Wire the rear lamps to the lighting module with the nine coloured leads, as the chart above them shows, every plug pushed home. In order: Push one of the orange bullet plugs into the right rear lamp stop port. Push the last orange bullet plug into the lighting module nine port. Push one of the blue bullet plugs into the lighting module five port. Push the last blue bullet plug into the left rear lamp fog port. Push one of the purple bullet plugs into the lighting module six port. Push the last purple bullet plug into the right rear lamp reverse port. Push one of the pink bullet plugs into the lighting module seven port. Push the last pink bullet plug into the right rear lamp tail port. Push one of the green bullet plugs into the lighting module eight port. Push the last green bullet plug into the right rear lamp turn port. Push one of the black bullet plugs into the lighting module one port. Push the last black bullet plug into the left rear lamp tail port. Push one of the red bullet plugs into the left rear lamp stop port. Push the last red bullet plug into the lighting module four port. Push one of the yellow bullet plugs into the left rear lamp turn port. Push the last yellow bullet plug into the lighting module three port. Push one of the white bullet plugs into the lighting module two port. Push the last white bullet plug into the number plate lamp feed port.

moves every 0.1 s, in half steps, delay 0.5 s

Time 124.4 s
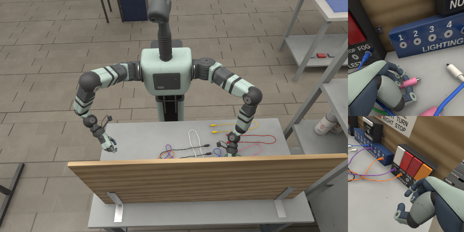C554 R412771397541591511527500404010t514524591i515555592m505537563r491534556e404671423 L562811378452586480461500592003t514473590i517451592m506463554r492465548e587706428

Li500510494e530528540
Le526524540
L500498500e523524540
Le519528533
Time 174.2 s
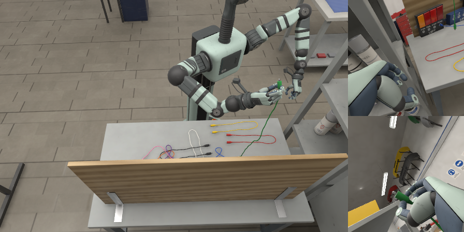C554 R592649389586456527502450413002t514529590i516549592m505538553r491536547e498671429 L670773482459591488472500596010t514477591i514444592m505464563r492466556e676675555

hold
hold
hold
hold
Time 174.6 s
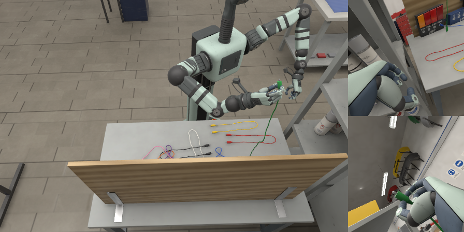C554 R592649389586456527502450413002t514529590i516549592m505538553r491536547e498671429 L670773482459591488472500596010t514477591i514444592m505464563r492466556e676675555

hold
hold
hold
hold
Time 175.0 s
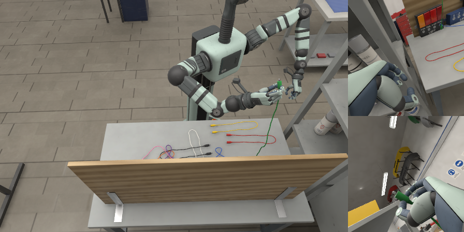C554 R592649389586456527502450413002t514529590i516549592m505538553r491536547e498671429 L670773482459591488472500596010t514477591i514444592m505464563r492466556e676675555

B500500498
B501500495
B502500493
B502500492
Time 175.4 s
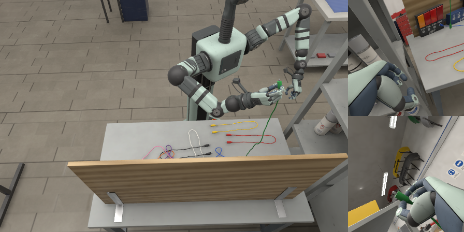C554 R592649389586456527502450413002t514529590i516549592m505538553r491536547e498671429 L670773482459591488472500596010t514477591i514444592m505464563r492466556e676675555

B502500490
B502500488
R496498505 B503500486
B503500485
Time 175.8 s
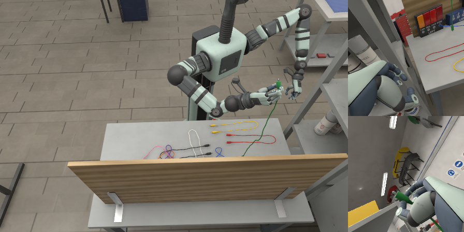C554 R590649388586456526501450413002t514529590i516549592m505538553r491536547e497671429 L670773480459591488473500596010t514477591i514444592m505464563r492466556e676675553

B504499484
B504499483
B504500482
B503500482
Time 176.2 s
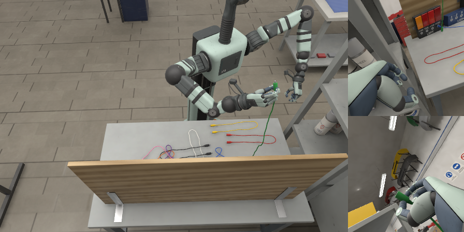C554 R586649387587456523498450413002t514529590i516549592m505538553r491536547e494671430 L669773476459591490476500597010t514477591i514444592m505464563r492466556e677675548

B504500482
B504500482
B504500482
B503500483
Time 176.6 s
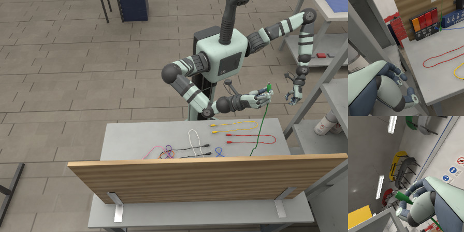C554 R581649384588456519494450413002t514529590i516549592m505538553r491536547e491671431 L667773469459591491480500598010t514477591i514444592m505464563r492466556e678675543

B503500484
B503500485
B503499486
B503499487
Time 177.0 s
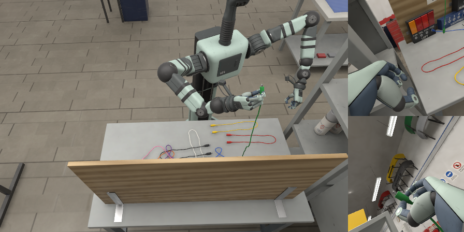C554 R574649382589456515490450414002t514529590i516549592m505538553r491536547e487671434 L665773463458591494485500599010t514477591i514444592m505464563r492466556e680675535

B503500489
B502500491
B501500493
B501500496
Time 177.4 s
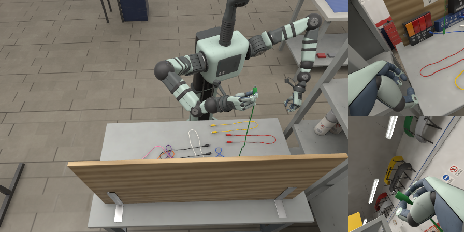C554 R567648381589456510485450415002t514529590i516549592m505538553r491536547e483671436 L661773457458591495490501599010t514477591i514444592m505464563r492466556e681675527

Rt502509496 B501500498
hold
B500500498
B500500497
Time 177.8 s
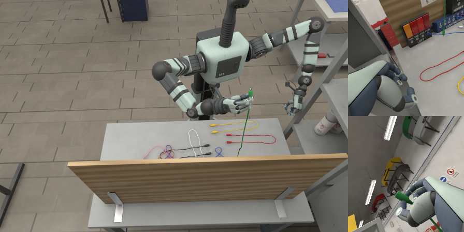C554 R563649378590456507483450415002t514529590i516549592m505538553r491536547e480671438 L660773452458591497493500600010t514477591i514444592m505464563r492466556e681675523

B501500495
B501500494
B502500493
B502500492
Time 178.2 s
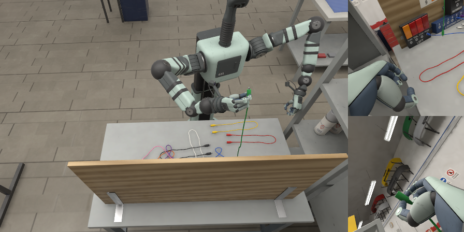C554 R563649379590456507483450415002t515529590i516549592m505538553r491536547e480671438 L660773452458591497493500600010t514477591i514444592m505464563r492466556e681675522

B502500492
B502500492
B502500492
B501500492
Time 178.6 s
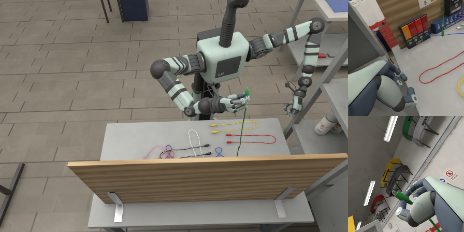C554 R560649378590456506481450415002t515529590i516549592m505538553r491536547e479671439 L659773450458591498495500600010t514477591i514444592m505464563r492466556e681675519

B501500493
B501500495
B501500497
hold
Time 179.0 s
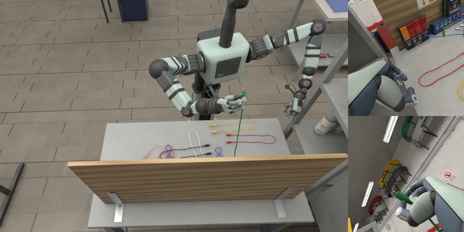C554 R557649377590456504479450416002t515529590i516549592m505538553r491536547e477671440 L657773446458591499497500600010t514477591i514444592m505464563r492466556e681675516

hold
hold
L500498503500500500500
hold
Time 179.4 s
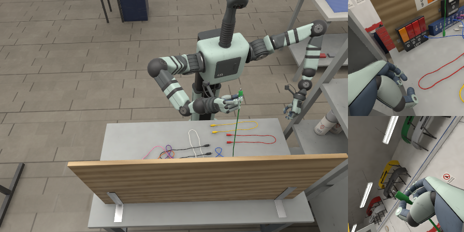C554 R555649377590456502478450416002t515529590i516549592m505538553r491536547e476671441 L656773445458591499499501600010t514477591i514444592m505464563r492466556e681675514

hold
hold
hold
hold
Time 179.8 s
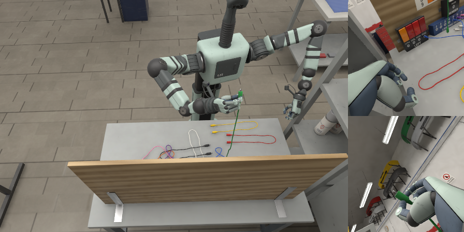C554 R555649377590456502478450416002t515529590i516549592m505538553r491536547e476671441 L656773444458591499499501600010t514477591i514444592m505464563r492466556e681675513

hold
hold
hold
hold
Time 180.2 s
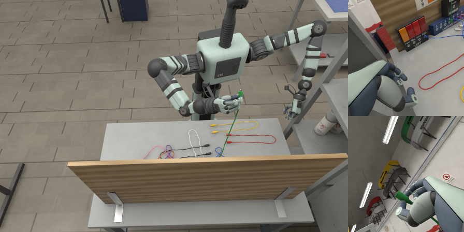C554 R555649377590456502478450416002t515529590i516549592m505538553r491536547e476671441 L656773444458591499498501600010t514477591i514444592m505464563r492466556e681675513

hold
hold
hold
hold
